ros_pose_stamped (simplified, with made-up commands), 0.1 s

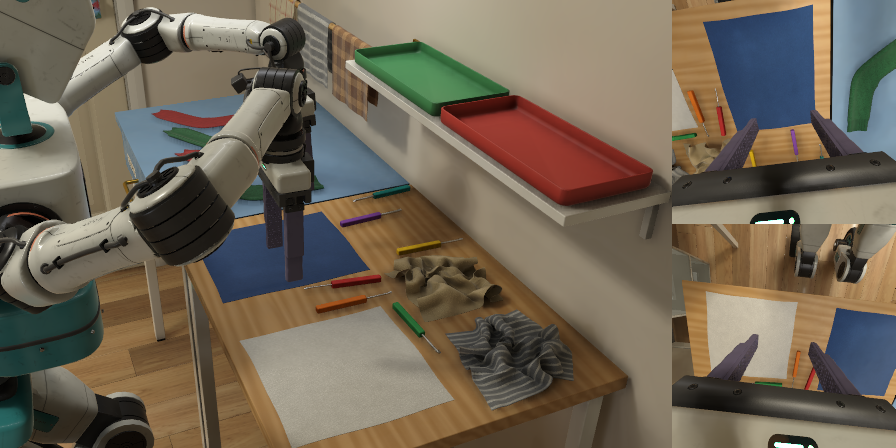R 403 -220 944, -1 0 -100, 4 100 0, 87. L 532 71 925, 8 0 -100, -1 100 0, 91. Base. Camera 96 -1138 1554, 34 80 -50, 92 -39 0
right_pose: {position: {x: 0.4025, y: -0.2199, z: 0.9438}, orientation: {x: -0.020, y: -1.000, z: 0.001, w: 0.003}}
right_gripper: {position: 0.0874}
left_pose: {position: {x: 0.5317, y: 0.0709, z: 0.9252}, orientation: {x: -0.007, y: 0.999, z: 0.000, w: 0.039}}
left_gripper: {position: 0.0906}
base: {forward: 0.0000, left: 0.0000, turn_left: 0.000}

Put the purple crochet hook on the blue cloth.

right_pose: {position: {x: 0.4371, y: -0.1945, z: 0.9278}, orientation: {x: -0.033, y: -0.999, z: -0.001, w: -0.003}}
right_gripper: {position: 0.0744}
left_pose: {position: {x: 0.5564, y: 0.0742, z: 0.9122}, orientation: {x: -0.011, y: 0.998, z: 0.002, w: 0.068}}
left_gripper: {position: 0.0776}
base: {forward: -0.0001, left: 0.0000, turn_left: 0.000}
